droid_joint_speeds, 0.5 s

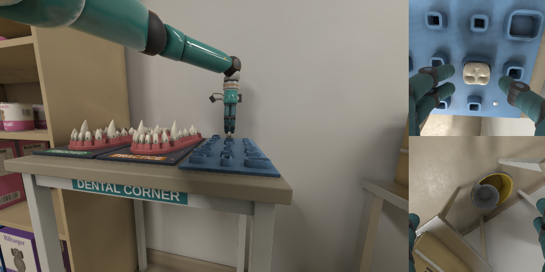R joints 142 58 -79 102 121 -98 -13, 434 -72 196, 0 0 -100, 0 100 0, 126, tips 0 -75 146, 12 74 147, -12 74 147. L joints 125 73 -103 66 -68 84 50, 614 388 39, -1 0 -100, 83 56 -1, 49, tips 0 33 146, 12 -32 147, -12 -33 147. Torso joints 377. Base. Head 46 8. Camera 159 66 88, 69 71 -14, 72 -70 0

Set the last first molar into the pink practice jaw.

[0.00, 0.00, 0.00, 0.00, 0.00, 0.00, 0.00, 0.00, 0.000, 0.000, 0.000, 0.000, 0.000, 0.000, 0.000, 0.000, 0.000, -0.03, -0.01, 0.00, 0.00, 0.00, -0.03, -0.01, 0.69, 0.000, -0.012, 0.000, 0.000, 0.011, 0.000, 0.000, 0.010, 0.000, 0.000, 0.000, 0.000, 0.000, 0.00, 0.00]
